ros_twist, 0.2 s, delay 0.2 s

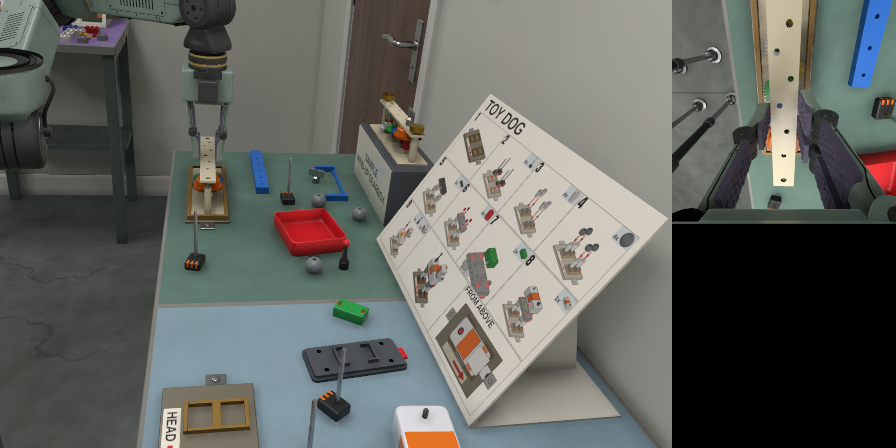R 543 57 92, 0 0 -100, 97 -25 0, 25. Base. Camera 276 -950 497, 42 78 -46, 90 -43 10

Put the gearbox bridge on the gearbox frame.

twist: {linear: {x: 0.000, y: 0.000, z: -0.023}, angular: {x: 0.00, y: 0.00, z: 0.00}}
gripper: {position: 0.000}
cmd_vel: {linear: {x: 0.000, y: 0.000}, angular: {z: 0.00}}
